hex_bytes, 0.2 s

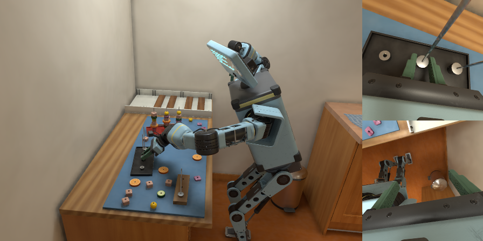R 361 566 1831, 0 100 0, 9 0 100, 110. L -181 832 1234, -73 68 -1, -3 -2 100, 26. Base. Camera 1761, 1 45 89, 100 -2 0

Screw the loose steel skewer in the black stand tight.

8008008008008008000008068088076BD80592FFFF800800800
